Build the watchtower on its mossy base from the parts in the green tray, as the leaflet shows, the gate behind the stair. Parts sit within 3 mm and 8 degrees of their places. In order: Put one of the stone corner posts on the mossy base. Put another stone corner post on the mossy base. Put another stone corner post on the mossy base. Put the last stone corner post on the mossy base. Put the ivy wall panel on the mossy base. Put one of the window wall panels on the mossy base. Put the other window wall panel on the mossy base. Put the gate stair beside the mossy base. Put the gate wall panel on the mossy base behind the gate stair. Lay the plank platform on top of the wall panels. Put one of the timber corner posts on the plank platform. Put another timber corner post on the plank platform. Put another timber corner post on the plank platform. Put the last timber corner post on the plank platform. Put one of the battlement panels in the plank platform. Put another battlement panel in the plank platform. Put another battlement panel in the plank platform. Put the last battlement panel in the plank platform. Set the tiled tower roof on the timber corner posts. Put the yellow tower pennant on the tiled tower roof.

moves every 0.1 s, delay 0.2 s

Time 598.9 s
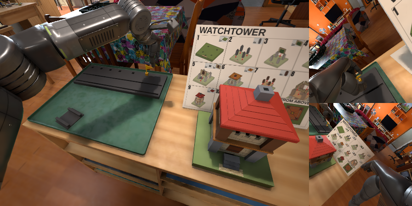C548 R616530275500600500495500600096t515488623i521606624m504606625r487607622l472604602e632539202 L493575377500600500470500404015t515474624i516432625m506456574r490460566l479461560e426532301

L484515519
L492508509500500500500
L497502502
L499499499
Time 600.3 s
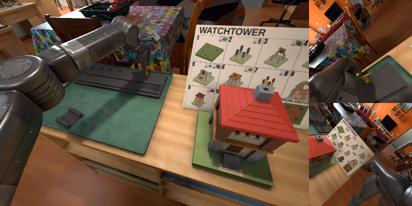C548 R616530275500600500495500600096t515488623i521606624m504606625r487607622l472604602e632539202 L483590391500600500471500404015t515474624i515432625m506456574r490460566l479461560e429543303

L499509499
L500503499
hold
hold
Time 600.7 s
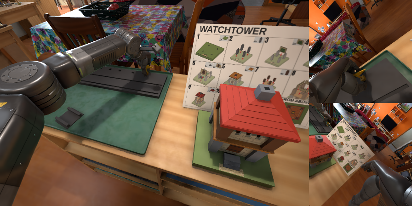C549 R616529275500600500495500600096t515488623i521606624m504606625r487607622l472604602e632539202 L483598390500600500471500404015t515474624i515432625m506456574r490460566l479461560e428545303

hold
Lt500494500i500504500
hold
Li500504500
Lt500495500i501504500
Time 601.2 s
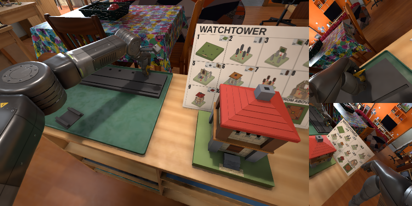C549 R616529275500600500495500600096t515488623i521606624m504606625r487607622l472604602e632539202 L483598390500600500471500404014t515474625i515433625m506456574r490460566l479461560e428546303

Lt500496500i501504500
Lt500496500i501504500
Li500504500
Lt500500499i500504500
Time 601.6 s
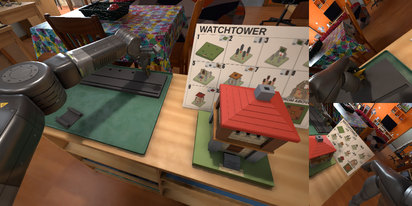C549 R616529275500600500495500600096t515488623i521606624m504606625r487607622l472604602e632539202 L483598390500600500471500404004t515467625i516438625m506457574r490460566l479461560e428546303

Lt500495499i500504499l500500499
Lt501487496i502510496m500500497r500500497l500500498
Lt502480493i503515493l501500497
Lt502481493i503516493m500500497r500500497
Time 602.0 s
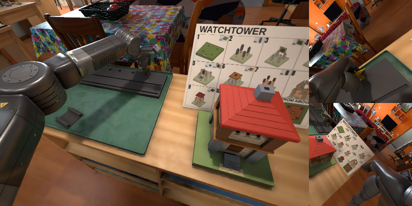C549 R616529275500600500495500600096t515488623i521606624m504606625r487607622l472604602e632539202 L483598390500600500471500404003t515466625i516441626m506457574r490460566l478461559e428546303

L499495499t502481493i502517494m500500497r500500497l501499497
L499490499t502482494m500500497r500500497
L499486499m500500497r500500497l500500498
L499485499m500500497r500500497l500500498
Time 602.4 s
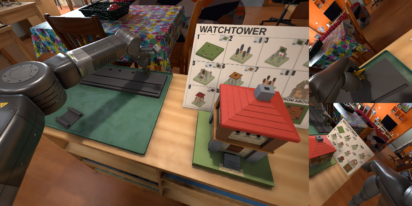C549 R616529275500600500495500600096t515488623i521606624m504606625r487607622l472604602e632539202 L483597390500600500471500404000t515464624i517441625m506456571r490460563l479461557e428546303

L499488499
Lm500500497r500499497l500499498
hold
Lm500500497l500499498
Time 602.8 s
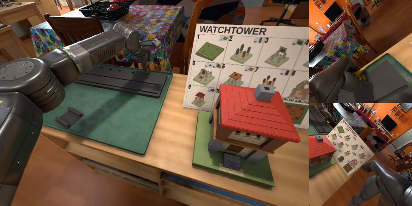C549 R616529275500600500495500600096t515488623i521606624m504606625r487607622l472604602e632539202 L483592390500600500471500404000t515464624i516441625m507456567r490460559l479460554e428543303

hold
L500497497m500499498r499499499
L507492488
L515485478501500499500
L523478467i503518493r500498499l500499499e491482496
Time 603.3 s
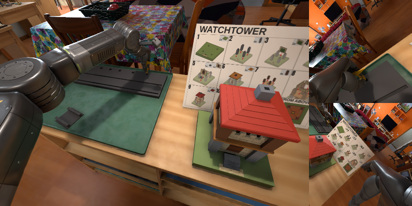C549 R616529275500600500495500600096t515488623i521606624m504606625r487607622l472604602e632539202 L483592390500600500471500404001t515464624i516441625m507456563r490459557l478459552e428542303

L526473461500499499500e495478496
L529472459e500478496
L529473459e503481496
L530473458500500499500e506482497
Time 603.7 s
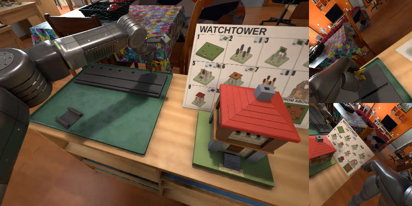C549 R616529275500600500495500600096t515488623i521606624m504606625r487607622l472604602e632539202 L493583376501600501471501404001t515464624i516441625m507455563r490457556l478458551e424534301

L530471458e508480496
L530473458e512480496
L531472459499500499500e515481496
L530472458e517481496
